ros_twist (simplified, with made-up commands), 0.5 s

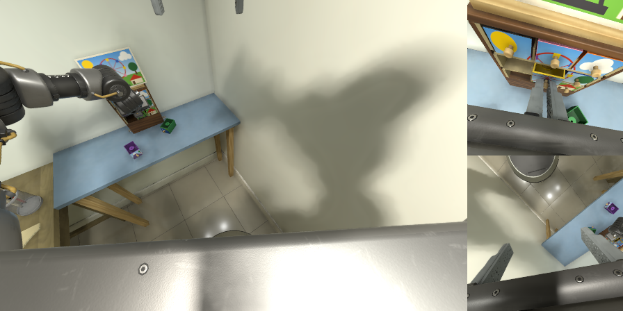R 441 30 570, 0 0 -100, 0 100 0, 110. L 724 412 146, 62 36 -70, 50 -87 0, 8. Base. Camera 121 -4 638, 55 -3 -84, -6 -100 0

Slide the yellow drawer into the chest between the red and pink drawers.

right_twist: {linear: {x: 0.000, y: 0.000, z: 0.000}, angular: {x: 0.00, y: 0.00, z: 0.00}}
right_gripper: {position: 0.110}
left_twist: {linear: {x: 0.019, y: 0.012, z: 0.000}, angular: {x: 0.00, y: 0.00, z: 0.00}}
left_gripper: {position: 0.005}
cmd_vel: {linear: {x: 0.000, y: 0.000}, angular: {z: 0.000}}
